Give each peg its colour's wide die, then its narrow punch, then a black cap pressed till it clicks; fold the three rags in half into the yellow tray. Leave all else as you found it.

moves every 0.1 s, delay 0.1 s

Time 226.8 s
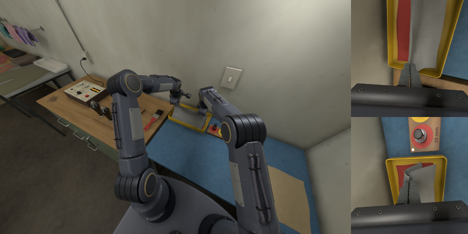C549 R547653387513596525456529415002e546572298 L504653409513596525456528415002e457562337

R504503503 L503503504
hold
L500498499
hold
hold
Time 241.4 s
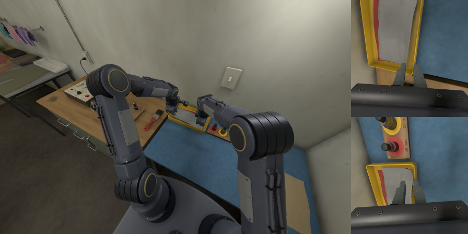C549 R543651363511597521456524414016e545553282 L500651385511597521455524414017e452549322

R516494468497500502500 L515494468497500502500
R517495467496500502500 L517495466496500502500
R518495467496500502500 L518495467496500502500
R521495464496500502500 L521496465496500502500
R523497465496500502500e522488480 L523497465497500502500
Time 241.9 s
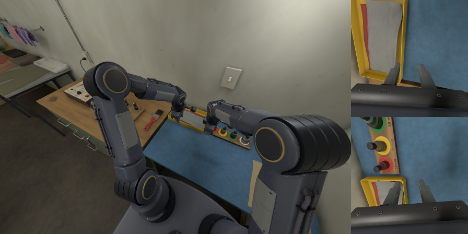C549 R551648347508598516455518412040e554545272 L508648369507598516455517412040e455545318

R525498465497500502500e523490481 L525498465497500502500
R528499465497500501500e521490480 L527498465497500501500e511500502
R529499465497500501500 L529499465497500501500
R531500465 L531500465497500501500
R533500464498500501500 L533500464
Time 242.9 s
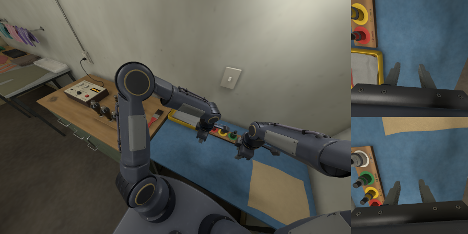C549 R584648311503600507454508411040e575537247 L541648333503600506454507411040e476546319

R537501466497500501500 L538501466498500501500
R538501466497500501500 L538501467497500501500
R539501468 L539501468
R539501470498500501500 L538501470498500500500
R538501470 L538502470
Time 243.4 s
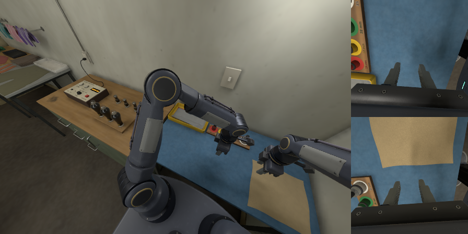C549 R604649294501600503454503411040e582537238 L561649316501600503454503411040e495551317

R538503472498500500500 L538503472499500500500
R538504472 L538504472499500500500
R539506473 L539506473
R539507474 L538508474
R536509475 L536509476
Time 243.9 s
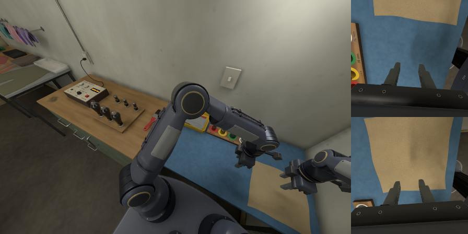C549 R623651281500600501454501411040e586539236 L579651303500600501455501411040e510557313

R533510478499500500500 L533510478499500500500
R530511480 L530511480
R527512483 L527512483
R524514485 L524514485
R520517487 L521518487
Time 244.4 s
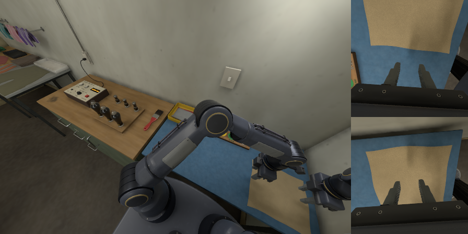C549 R642657269499600500454500411040e595544241 L598657292499600500455500411040e528570304

R517520489 L517521489
R514522491 L514523491
R510518493 L510518493
R504509497 L504509496
hold
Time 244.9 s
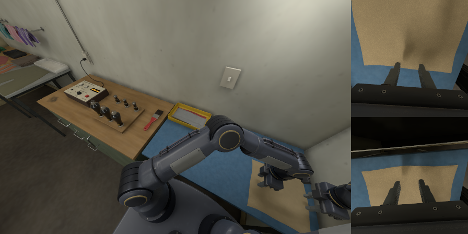C549 R649667265499600500454500411040e602549245 L606667287499600500455500411040e535578300

hold
hold
R499499499
hold
R498499500 L498499501
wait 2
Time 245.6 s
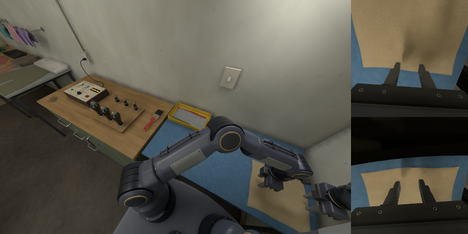C549 R649668265500600500454500411040e602549245 L606668287500600500455500411040e535578300

hold
R498504500 L498505499
R498508499 L498510499500501500500
R498511499500501500500 L498512500
R499511500 L499510500
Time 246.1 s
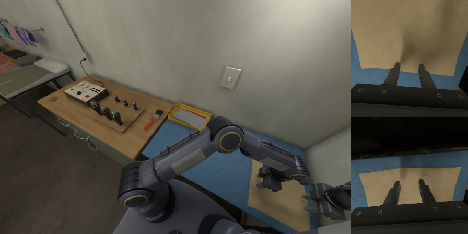C549 R649670265500600500454500411040e603550246 L606671287499600500454500411040e536579300

R499511500 L498511499
R499510499 L498511499
R498506499 L498506500
hold
L499499500
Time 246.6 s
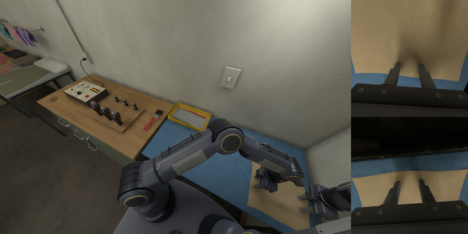C549 R649675265500600500453500412040e606553248 L606676287499600500454500411040e537582300

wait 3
L499500499
R499500500 L499501499
R499502500 L499502500
R499502500 L499503500
R499502499 L499504500
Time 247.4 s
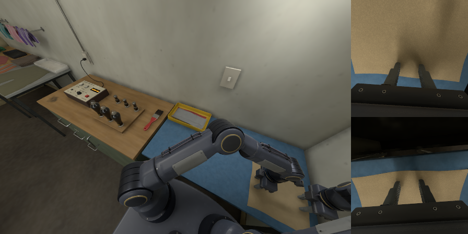C549 R649676265500600500453500411040e606553248 L606676287499600500454500411040e537582300

hold
L499503500
hold
R499502499500500500490 L498503500500500500490
R499502499500500500490 L498502500500500500490
R499501499500500500490 L499502500500500500490
hold
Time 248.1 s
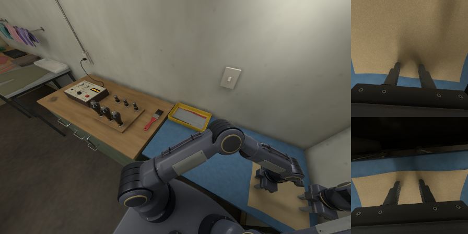C549 R649676265500600500454500411040e607554248 L606676287500600500454500411037e538582300

L498503500500500500490
R499501500500500500490 L498503499500501500490
R499501500500500500490 L498502499500501500490
R499501500500500500490
hold
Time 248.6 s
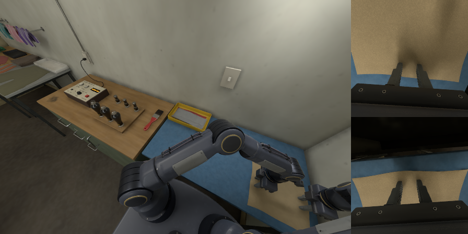C549 R649676265500600500453500411030e607554248 L606676287500600500453500412026e538582300

L498503500500500500490
R499502499 L498503500500500500490
R499502499500500500490 L498502500500500500490
R498501499500500500490
R498501499500500500490
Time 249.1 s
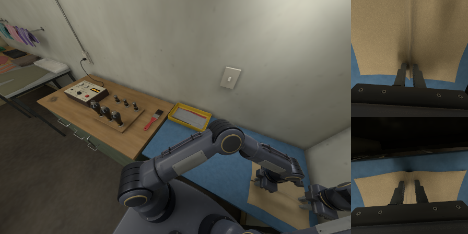C549 R650676265500600500453500411021e607554248 L606676287500600500453500412012e537582300

R499501499500500500490 L498503500
R499502500
R499499500 L499499500
hold
L499500499500500500503
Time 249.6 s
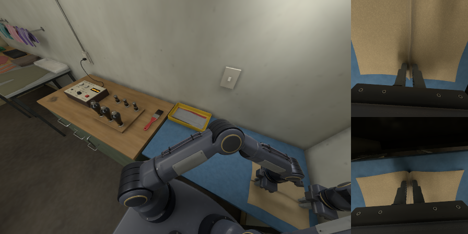C549 R649676265500600500453500411011e606554248 L606676287500600500453500412012e537582300

R499499499500500500503
hold
R499499499500500500494 L498499500500500500494
R499499500500500499494 L498499500500500500494
R499499500500500499494 L499500500500500499494
R498499500500500500493 L499500500500500499493
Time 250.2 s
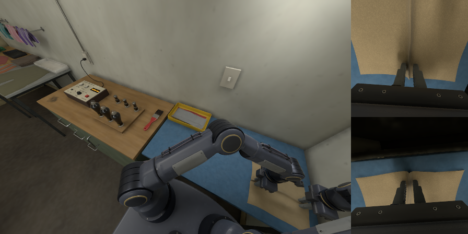C549 R649676265500600500454500411012e606553248 L606676287500600500453500412014e537582300

R498500499500500500495
L499499499500500500495
hold
L499500499
hold
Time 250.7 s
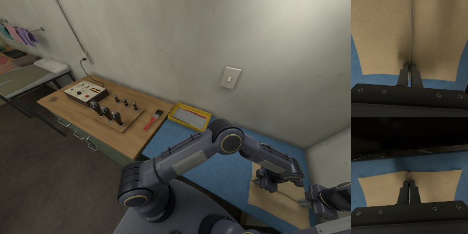C549 R649676265500600500454500411002e606553248 L606676287500600500453500412002e537582300

hold
R499499500
hold
hold
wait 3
R499492499 L498492500
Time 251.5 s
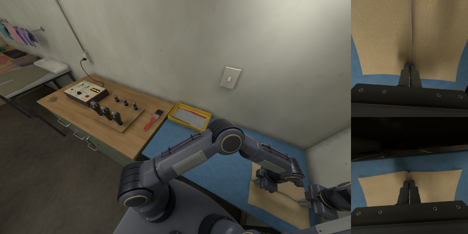C549 R649676265500600500454500411002e606553248 L606676287500600500453500412002e537582300

R499485499 L498484500
R498480499 L499479500500499500500
R498478500 L498478500
R499477500 L498476500
R499475500501499500500 L498473500
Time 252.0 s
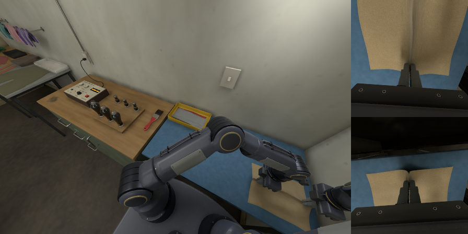C549 R649667265500600500454500411002e601548244 L606667287500600500454500411002e534577300

R497472501 L497472501501500500500
R496471501501500499500 L496471501
R495470502501500499500 L495470502501500499500
R494470503 L494471502501500499500
R494473503501500499500 L493473503502500499500
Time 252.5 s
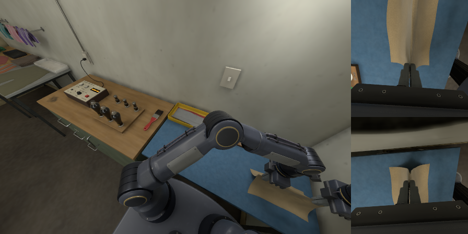C549 R648653265501600502454502411002e593542237 L605653288501600501454502411002e530569300

R492477504502500499500 L492477504
R488479506502500499500 L488480507502500499500
R484481510502500499500 L483482510503500499500
R478482514503500499500 L478482514503500499500
R474483516503500499500 L474483516503500499500
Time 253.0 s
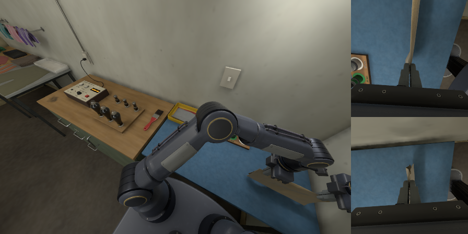C549 R642642269502600505454506411002e586538228 L599642292503600505454506411002e522560301

R470485518503500498500 L470485519503500499500
R468487520503500498500 L468487520503500499500
R469490520503500499500 L469490520502500499500
R470493520502500499500 L470493519502500499500
R471495519502500499500 L471495519502500499500
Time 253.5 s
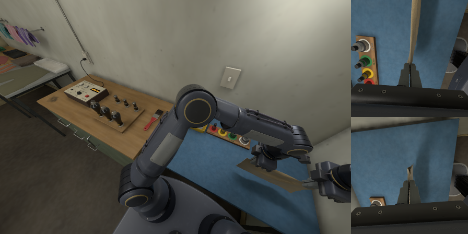C549 R627635279505599510454512412002e582537220 L584635302505599510454511412002e506550306

R472495518503500499500 L471496518503500499500
R472495518503500499500 L471496519503499499500
R472496517502500499500 L472496517502499499500
R472497518502500499500 L472496518502500499500
R471497518502500499500 L472497518502500499500
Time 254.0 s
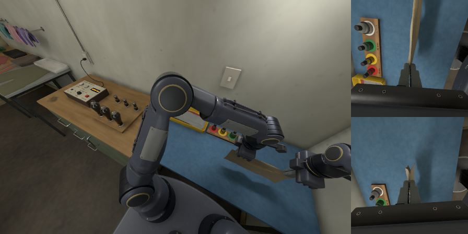C549 R613633289507599514454516412002e581537219 L570633311507599514455515412002e492544308

R472496518502500499500 L472497518502500499500
R473497518502500499500 L472497518502500499500
R473497518502500499500 L473497518502500499500
R473497518502500499500 L473497518502500499500
R474498517502500499500 L474498517502500499500
